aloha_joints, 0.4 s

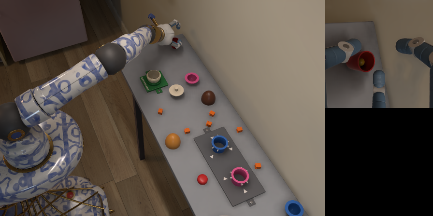R joints -15 73 43 68 60 -19 -37, 676 486 72, 60 53 -60, 79 -47 39, 51, tips 0 -34 147, 29 16 147, -29 17 147. Torso joints 541. Base. Camera 348 -670 1181, 14 57 -81, 97 -23 0
[-0.266, 1.268, 0.749, 1.182, 1.049, -0.329, -0.638, 0.36, 0.000, -0.034, 0.147, 0.029, 0.016, 0.147, -0.029, 0.017, 0.147, 0.541, 0.000, 0.000, 0.000]

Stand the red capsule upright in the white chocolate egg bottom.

[-0.268, 1.257, 0.743, 1.184, 1.070, -0.325, -0.649, 0.37, 0.000, -0.034, 0.147, 0.030, 0.017, 0.147, -0.030, 0.017, 0.147, 0.541, 0.000, 0.000, 0.000]
